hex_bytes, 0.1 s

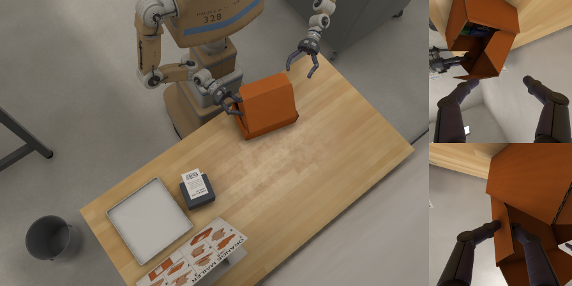R 155 1494 696, 73 7 -67, 66 18 73, 0, tips 0 -6 145, 0 7 146. L 400 1414 856, -38 28 -88, 90 -11 -42, 78, tips 0 48 146, 0 -46 147. Base. Camera 1613, 2 94 35, 100 -3 0

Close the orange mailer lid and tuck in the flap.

800800800800800800FFF8008008008008008007738167E494C8997F95F8800800800800800800800800800
